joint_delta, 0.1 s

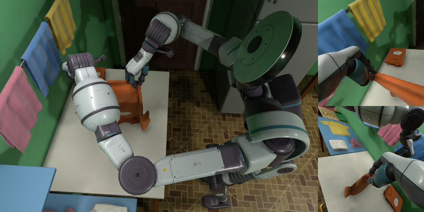R joints 102 52 -47 132 -104 92 -141, 579 -120 1145, 0 0 -100, 84 54 0, 0, tips 22 54 153, 30 74 154, 5 66 155. L joints 119 20 -72 82 72 -69 24, 856 -114 1144, 5 -5 -100, -77 63 -8, 0, tips 20 -44 152, 33 -58 154, 7 -54 151. Torso joints 416. Base. Camera 469 601 1963, 1 -59 -81, -100 -4 1

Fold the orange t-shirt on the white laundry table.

R486480478510462495523500t503524489i499485494m501490496 L481528495529479513518500t504477491i496515493m500502499 B500500500
